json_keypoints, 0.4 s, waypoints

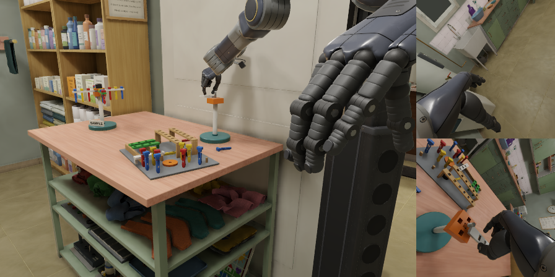R 95 -750 1021, 8 -35 -93, 97 25 -1, 16, tips 15 25 124, 15 68 125, 6 45 71, -10 40 64, -22 39 57. L 284 404 1130, 0 0 -100, -100 0 0, 96, tips 15 12 123, 21 -106 124, 4 -106 125, -13 -107 122, -28 -104 102. Base. Camera 486 626 1215, -26 -92 -28, -96 27 0
{"right": {"points": [85.1, -708.0, 1132.9, 77.6, -754.2, 1020.9, 112.4, -745.2, 1020.7], "thumb": [14.9, 25.5, 124.0], "index": [15.4, 68.2, 125.2], "middle": [6.1, 44.5, 71.0], "ring": [-10.2, 40.4, 63.6], "little": [-21.6, 39.1, 57.1]}, "left": {"points": [283.9, 404.2, 1249.9, 225.7, 404.1, 1130.0, 341.7, 404.1, 1129.8], "thumb": [15.0, 11.9, 123.1], "index": [21.1, -105.6, 124.2], "middle": [4.0, -106.2, 125.3], "ring": [-12.6, -106.9, 121.5], "little": [-28.2, -104.3, 102.2]}, "base": [0.0, 0.0, 0.000]}

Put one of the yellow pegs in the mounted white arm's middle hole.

{"right": {"points": [87.0, -702.1, 1161.9, 79.2, -748.1, 1049.9, 113.7, -739.4, 1049.6], "thumb": [15.1, 25.2, 124.0], "index": [15.3, 67.9, 125.1], "middle": [6.1, 44.3, 72.7], "ring": [-10.3, 40.2, 65.4], "little": [-20.9, 38.6, 59.4]}, "left": {"points": [283.9, 404.7, 1249.8, 225.7, 404.4, 1129.9, 341.7, 404.5, 1129.7]}}
